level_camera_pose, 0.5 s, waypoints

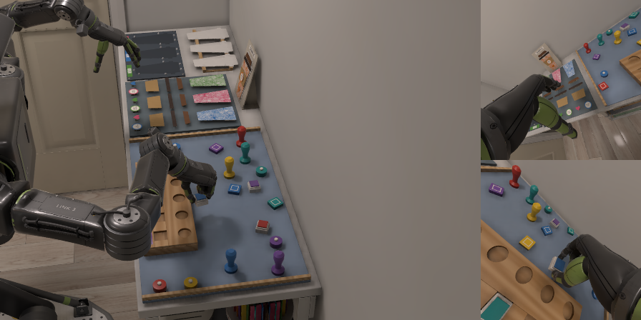R -88 1172 1321, 2 100 1, 93 -2 36, 15, tips 15 25 124, 15 67 126, 6 44 63, -10 42 56, -22 41 51. L -343 1016 1706, 1 100 0, -95 1 -30, 96, tips 15 12 123, 21 -106 124, 4 -106 125, -13 -107 122, -28 -104 102. Base. Camera 2046, 1 62 78, 100 -1 0
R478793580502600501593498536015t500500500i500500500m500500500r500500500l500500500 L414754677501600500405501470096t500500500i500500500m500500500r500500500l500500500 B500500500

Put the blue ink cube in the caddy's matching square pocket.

R454792571501600500598499519000t501515496i502485496r500500499 L414754676501600500405501470096
